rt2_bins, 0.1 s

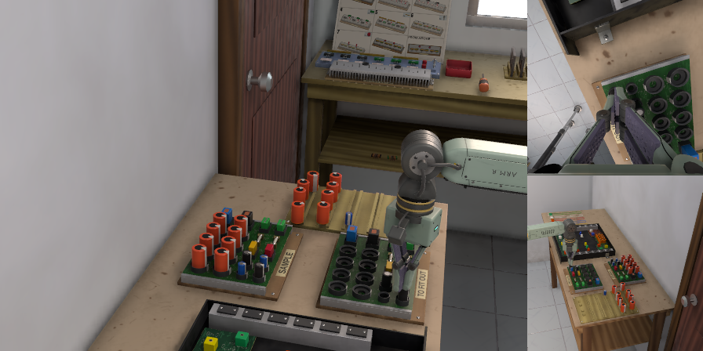R 805 41 65, 1 0 -100, 53 -85 1, 0. Base. Camera 1544 940 809, -40 -81 -43, -90 44 3

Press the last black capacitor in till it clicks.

0 128 128 129 128 128 128 255 128 128 128
